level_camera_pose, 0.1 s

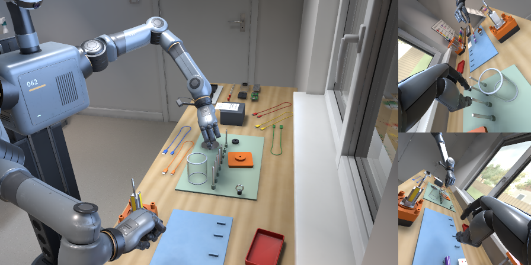R -135 619 588, 31 87 39, 55 -50 67, 18, tips 17 23 123, 26 70 125, 6 44 75, -13 40 67. L 24 644 1055, 26 96 -10, -8 13 99, 8, tips 16 -29 124, 25 -64 125, 6 -44 75, -13 -40 67. Base. Camera 797, -2 49 87, 100 3 0
R466655397531587539555450567018t500500500i500500500m500500500r500500500 L506661514526596490492513599008t500500500i500500500m500500500r500500500 B500500500

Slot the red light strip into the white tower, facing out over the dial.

Rm500500501 L510662522534593487494516599008
